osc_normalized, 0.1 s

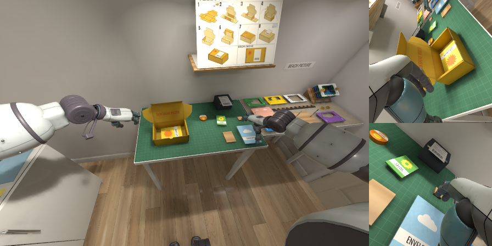R 587 -506 48, -1 -11 -99, 100 -3 -1, 119, tips 21 -35 140, 30 150 140, 6 150 141. L 656 230 172, 41 10 -91, -26 96 -1, 54, tips 21 -21 153, 30 -95 155, 6 -95 155. Base. Head -9 49. Camera 166 -11 686, 65 -10 -75, -15 -99 0

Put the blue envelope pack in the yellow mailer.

[-0.001, 0.001, -0.055, 0.000, 0.000, 0.000, -1.00, -0.002, -0.008, -0.006, 0.000, 0.000, 0.000, 0.000, 0.000, -0.006, 0.000, 0.000, 0.000, 0.000, 0.000, 0.000, 0.10, 0.000, 0.000, 0.000, 0.000, 0.000, 0.000, 0.000, 0.000, 0.000, 0.000, 0.000, 0.000, 0.000, 0.000]
